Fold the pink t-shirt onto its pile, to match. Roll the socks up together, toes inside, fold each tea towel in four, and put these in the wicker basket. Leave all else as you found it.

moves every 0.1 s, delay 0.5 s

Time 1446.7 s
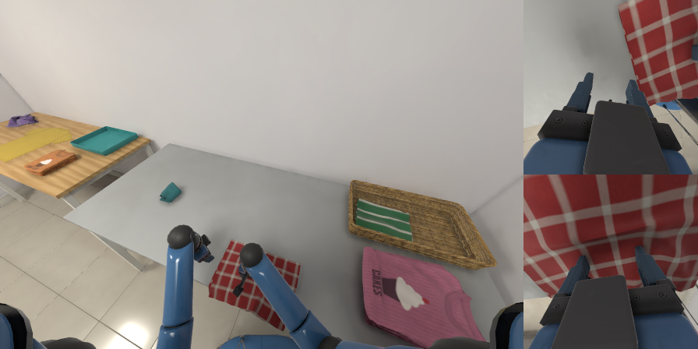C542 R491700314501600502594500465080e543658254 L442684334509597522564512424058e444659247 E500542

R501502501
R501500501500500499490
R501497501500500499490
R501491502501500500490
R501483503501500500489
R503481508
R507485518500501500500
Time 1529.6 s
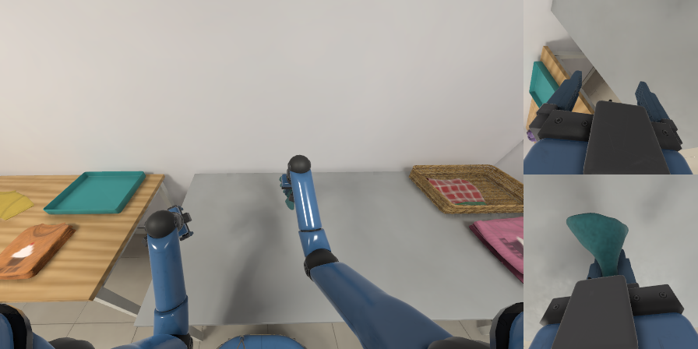C542 R534651391500594533600500500024e544636303 L421654351485582555545555430094e442658259 E500542

R525496513
R525496514
R525497514
R523497512
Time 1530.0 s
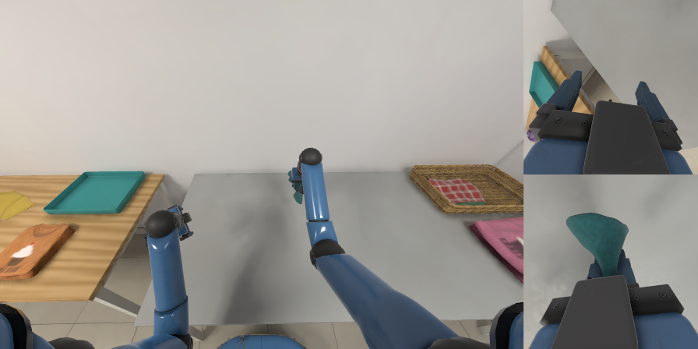C542 R547648399500594533600500500024e549631308 L421654351485582555545555430094e442658259 E500542

R519498510
R513499507
R509499504
R504499502501500500500
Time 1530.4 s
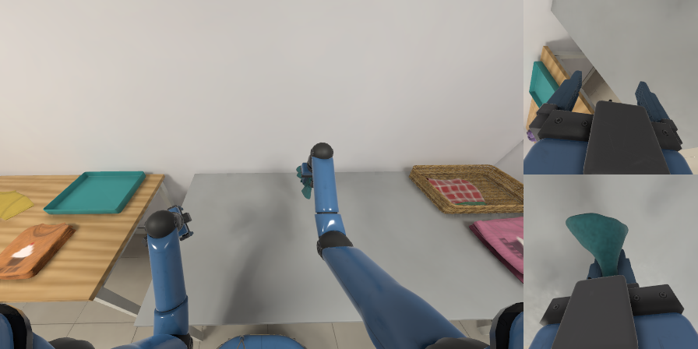C542 R558647405500594533600500500024e554627313 L421654351485582555545555430094e442658259 E500542

R501499501
hold
hold
hold
